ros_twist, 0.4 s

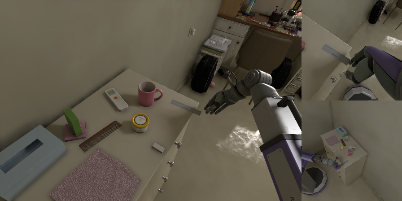R 22 -621 52, 63 17 -76, -41 -76 -51, 22, tips 15 29 122, 21 66 123, 4 66 122, -13 66 119, -28 68 108. Camera 426 -178 602, -21 -68 -70, -97 21 9

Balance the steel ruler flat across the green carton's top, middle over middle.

twist: {linear: {x: -0.010, y: 0.009, z: -0.010}, angular: {x: 0.18, y: -0.39, z: -0.57}}
gripper: {position: 0.022}
thumb: {thumb_x: 0.000, thumb_y: 0.000, thumb_z: 0.000}
index: {index_x: 0.000, index_y: 0.000, index_z: 0.000}
middle: {middle_x: 0.000, middle_y: 0.000, middle_z: 0.000}
ring: {ring_x: 0.000, ring_y: 0.000, ring_z: 0.000}
little: {little_x: 0.000, little_y: 0.000, little_z: 0.000}
